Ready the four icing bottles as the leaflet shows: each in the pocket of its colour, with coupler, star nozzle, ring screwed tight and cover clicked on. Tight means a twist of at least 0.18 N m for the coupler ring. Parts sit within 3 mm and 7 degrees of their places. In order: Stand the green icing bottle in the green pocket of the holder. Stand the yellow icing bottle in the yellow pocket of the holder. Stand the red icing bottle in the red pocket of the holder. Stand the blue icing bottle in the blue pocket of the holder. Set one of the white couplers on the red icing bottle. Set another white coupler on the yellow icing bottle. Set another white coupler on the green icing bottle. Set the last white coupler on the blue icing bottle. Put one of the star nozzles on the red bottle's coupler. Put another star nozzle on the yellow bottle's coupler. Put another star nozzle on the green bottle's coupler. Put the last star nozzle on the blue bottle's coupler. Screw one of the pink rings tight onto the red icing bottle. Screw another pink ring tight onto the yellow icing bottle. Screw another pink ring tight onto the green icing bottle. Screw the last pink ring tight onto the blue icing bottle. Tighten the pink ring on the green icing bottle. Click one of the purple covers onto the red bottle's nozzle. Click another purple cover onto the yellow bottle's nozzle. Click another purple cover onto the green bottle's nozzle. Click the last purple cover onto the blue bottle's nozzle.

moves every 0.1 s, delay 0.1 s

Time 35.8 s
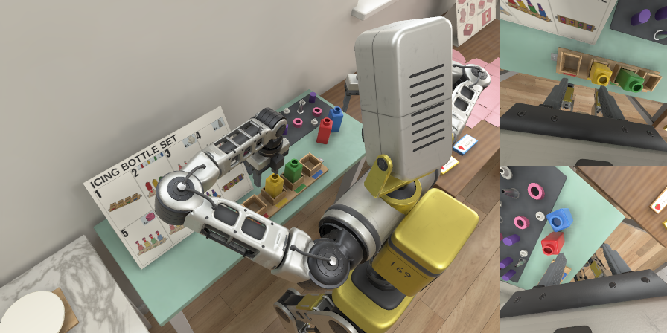C552 R587699466501600499600499497069e658658452 L510697392500600500574500567057e467637338

R462512501501519501500 L464495460e488507442
R464513501500517501500 L463496460e493510443
R472515500500511500500 L462496460e498510442
R481516500500505500500 L462496459
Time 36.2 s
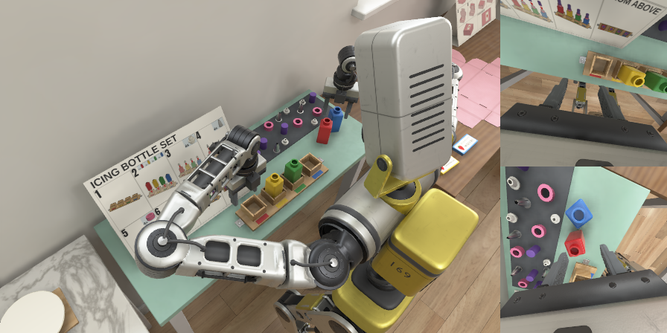C552 R571704466500600500596499471060e643661461 L494695375500600500574500567057e462639313

R491510500 L463496459
L463496459
L463496459
R500500500 L463496460
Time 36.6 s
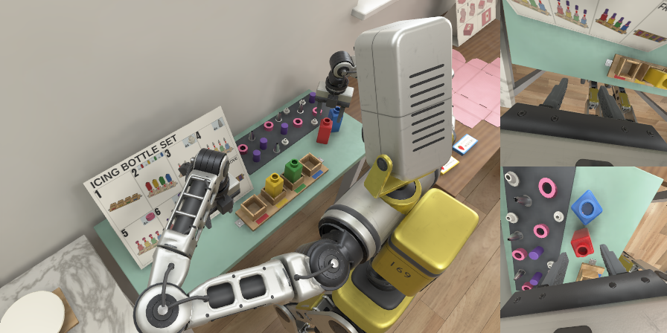C552 R567708466500600500595499469060e638663463 L479693357500600500574500567057e465646289

L463496461500500501500
L465496463
L472497470
L480498478
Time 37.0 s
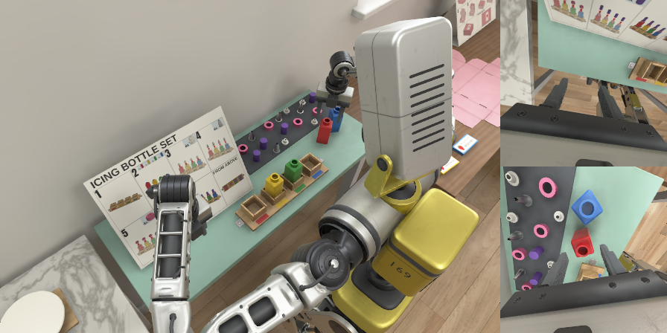C552 R567708466500600500595500469060e639663463 L464691340500600501574500567057e473653272

L489499489
L496500497
hold
hold
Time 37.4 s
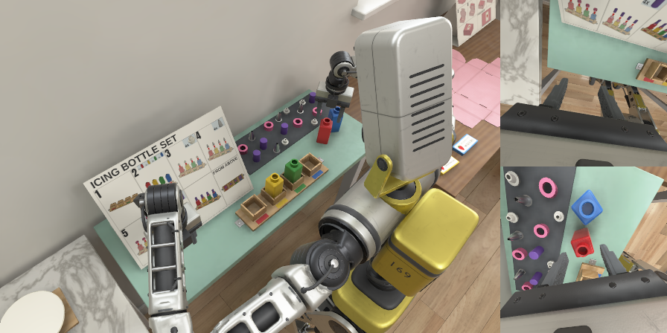C552 R567708466500600500595500469060e639663463 L460690336500600500574500567057e475655268

R499509501500497500500
R499518501501495500500
R499523500 L500500500
R500522500500499500500
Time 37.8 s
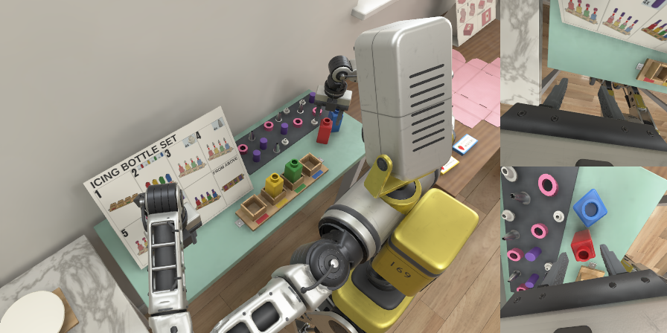C552 R567713466500600500596500473060e639664463 L460691336500600500574500567057e475655269

R500518500
R500512500
R500507500
hold
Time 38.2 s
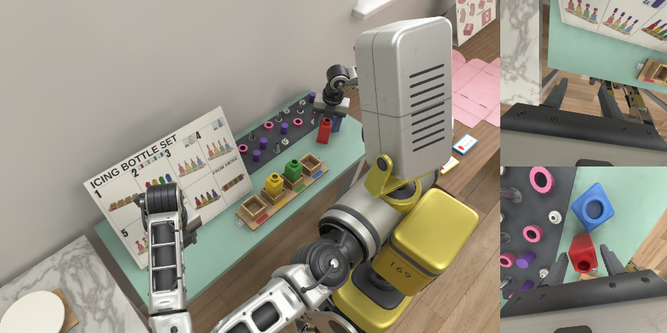C552 R567720466500600500596500473060e639666462 L460690336500600500574500567057e475655268

hold
R500499500500500500460
R500499500500500500460
R500500500500500500460
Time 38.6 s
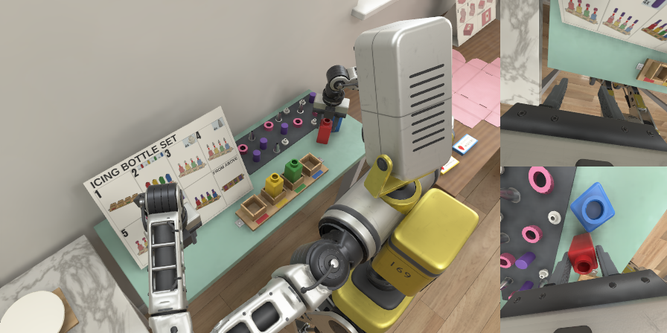C552 R567720466500600500596500473042e639666462 L460690336500600500574500567057e475655268

R500500500500500500490
R500498500500500500490
R500491500500500500490
R498481499500499500500
R491472493500497500500e492491504
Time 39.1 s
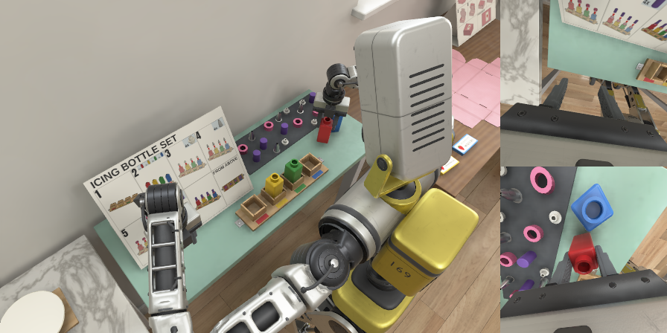C552 R567718466501600500596499473042e639666462 L460690336500600500574500567057e475655268

R483466486500495500500e483490507
R474468479500491500500e471490510
R466474473500487500500e461494510 Le500502501
R462480470500485500500e456495509
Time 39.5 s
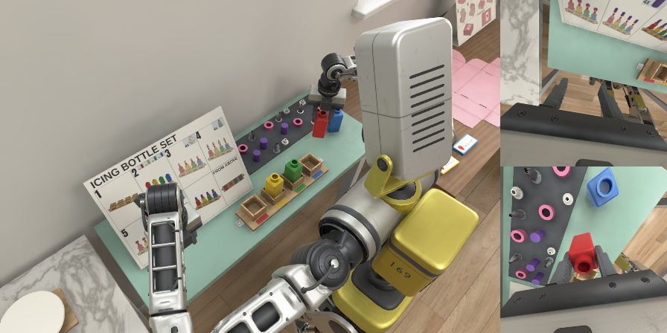C552 R558705459500600500599500484042e631662465 L460691336500600500574500567057e475656268

R461485469500485500500
R461487468500485500500
R461487467500485500500e451489498
R462487466500485501500e454481495
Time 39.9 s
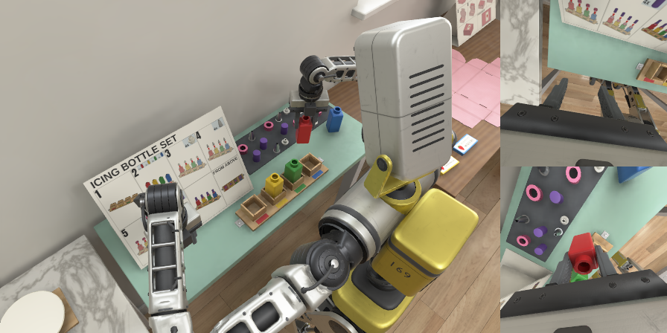C552 R541698445501600500600499507042e610659468 L460691336499600500574500567057e475655269

R464486464500486501500
R466486462500485500500e457482489
R468487461499485500500e458480485
R471487459500486501500e460482482
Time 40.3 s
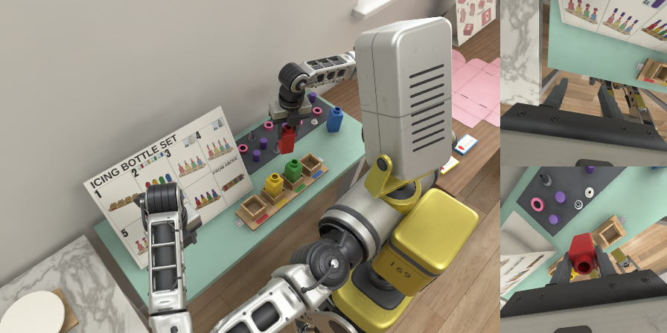C552 R526692429501600500596499529042e590652464 L460690336499600500574500567057e475655269

R474487457500486501500
R475486456500485500500
R475487456499485500500
R475491455500485500500
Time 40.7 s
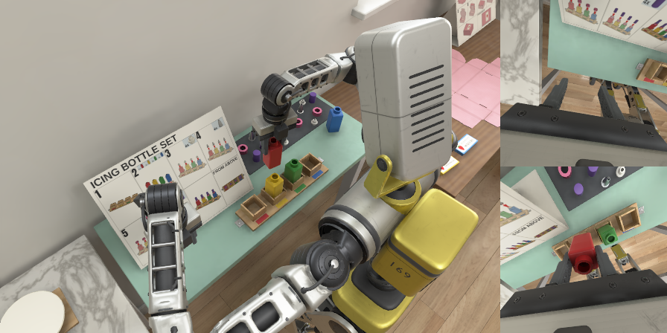C552 R515687410501600500587499549042e573646455 L460690336499600500574500567057e475656269

R476497456500486501500
R479513461500488501500
R483529469500491500500
R489540481499495500500
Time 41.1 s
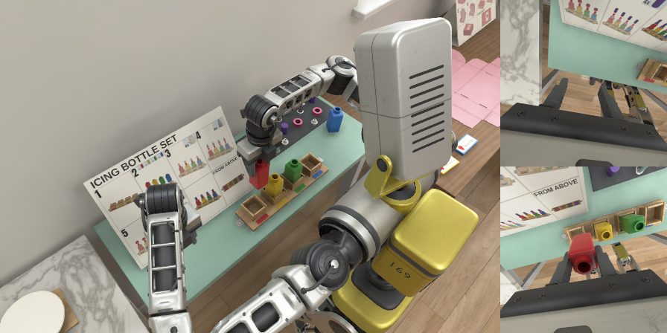C552 R505689392500600501576499565042e558645442 L460690336499600500574500567057e475656269

R495542491
R499534498 L500500500
R501523500
R501511501
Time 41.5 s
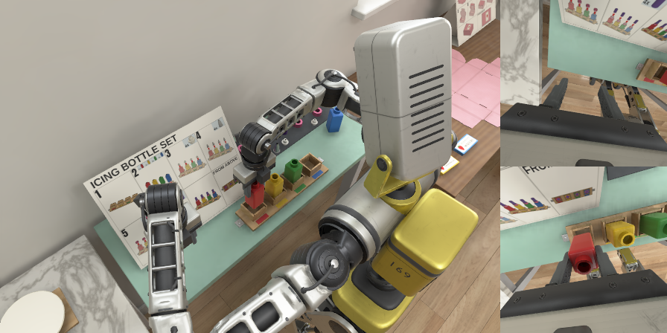C552 R503705388500600500574500567042e554653439 L460690336499600500574500567057e475656269

R500503500
hold
hold
R500505501
R500511501
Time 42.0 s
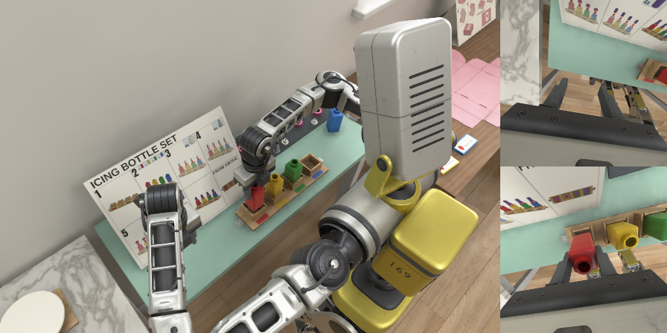C552 R503707388500600500574500567042e554655439 L460691336500600500574500567057e475656268

R500515501
R500515500
R500514500
R500512500
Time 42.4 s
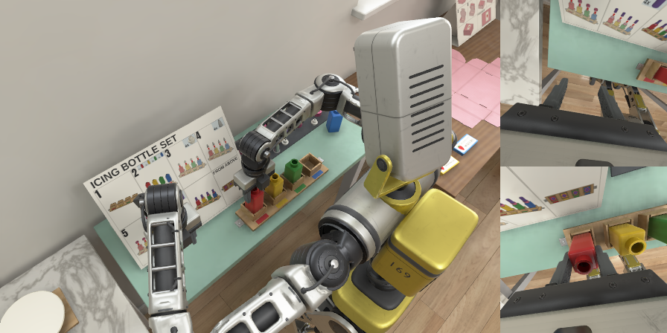C552 R503713388500600500574500567042e554658440 L460691336500600500574500567057e475656268

R500509500
R500507500
hold
hold
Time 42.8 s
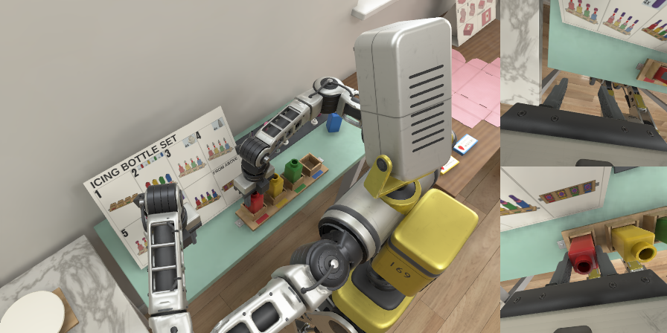C552 R503717388500600500574500567042e554660440 L460691336500600500574500567057e475656268

R500501500500500500515
hold
hold
hold
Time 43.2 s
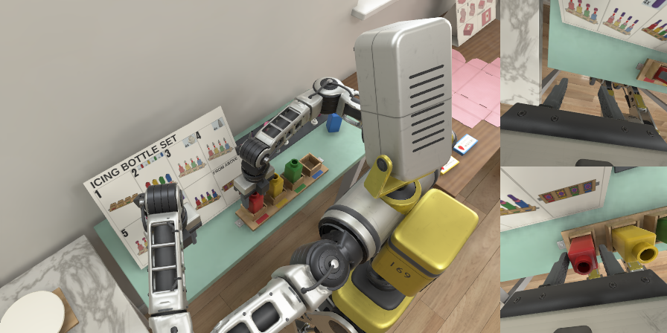C552 R503717388500600500574500567057e554660439 L460691336500600500574500567057e475656268

R500498500
R500491500
R501481501
R503469503
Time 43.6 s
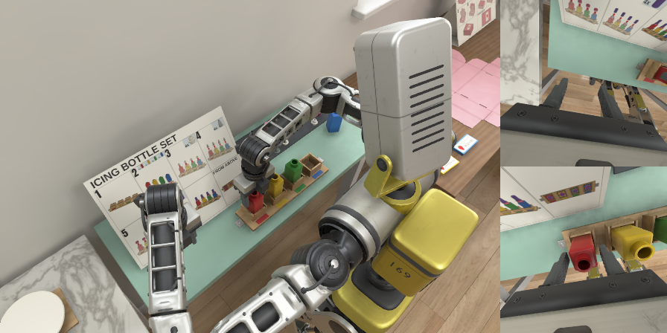C552 R503715388500600500574500567057e554659439 L460691336500600500574500567057e475656268

R506462508
R516467519500503500500
R526477531500506500500
R532489538500508500500
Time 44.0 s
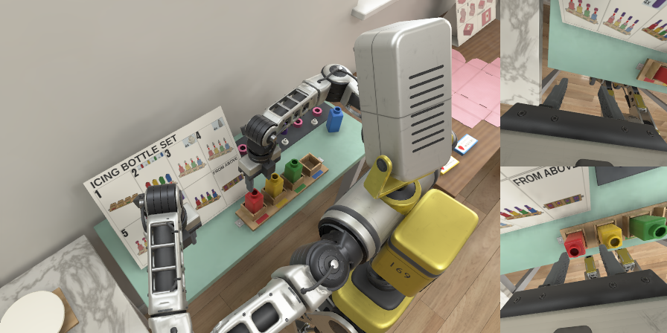C552 R508701394500600500576500565057e558652443 L460691336500600500574500567057e475656268

R534497540500508499500
R534502540500508499500
R534503540500509499500
R534503541500509499500
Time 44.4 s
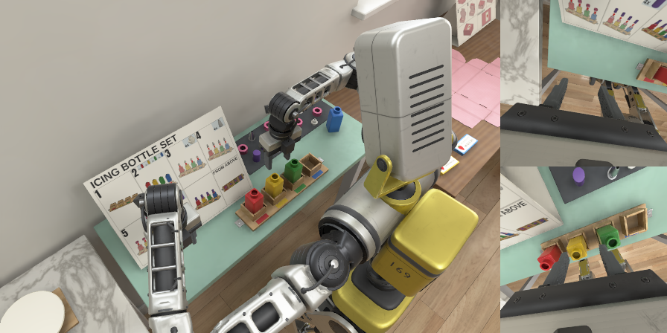C552 R522699412500600500584500555057e575652457 L460691336500600500574500567057e475656268

R534503541500508500500
R533503540500508500500e551501515
R533502540500508499503
R533502540500508499500
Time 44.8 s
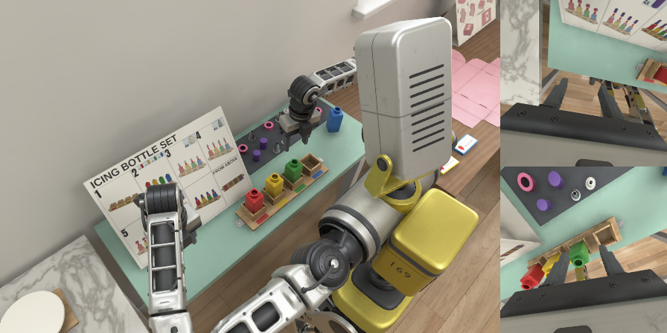C552 R537701430499600500590501544058e596653466 L460690336500600500574500567057e475655268

R534503540500508500500
R534503541501508500500
R534503541501508499500
R533503540500508499500
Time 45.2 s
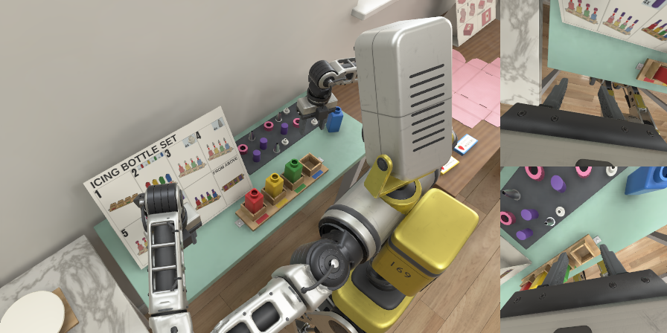C552 R551702448500600500594500533060e618655467 L460691336500600500574500567057e475655268

R533502540500508500500
R534502541500508500500
R534504540500508499500
R532505539501508499500
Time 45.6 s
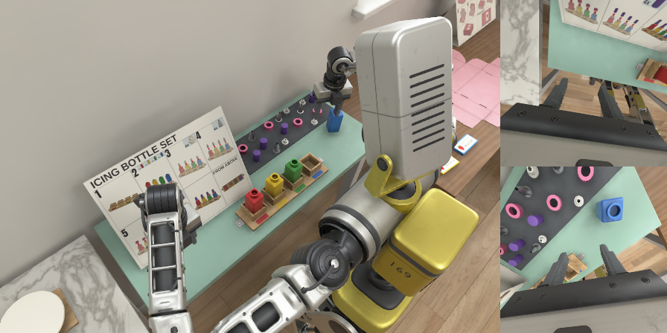C552 R566703465500600499598500521060e636657464 L460691336500600500574500567057e475655268

R529507536501507500500
R523510528500505500500
R515511518
R507507509
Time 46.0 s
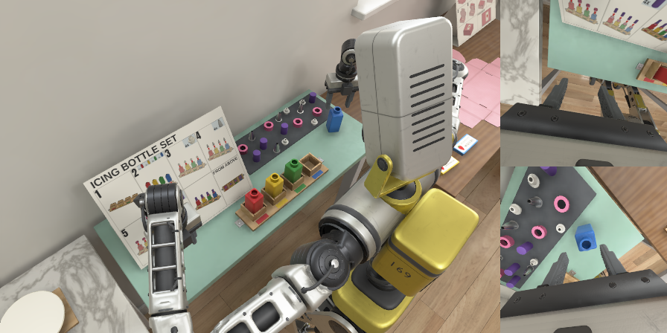C552 R577706479500600500599500512060e646659460 L460690336500600500574500567057e475655268

hold
hold
hold
R499509499501501500500
R499518499501502500500
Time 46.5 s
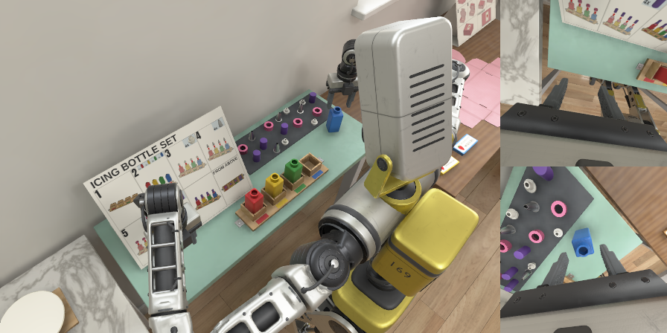C552 R578708481500600500599500512060e647659459 L460691336500600500574500567057e475655268

R500523500500502500500
R501523500500502500500e501501500
R500518500
R500512500
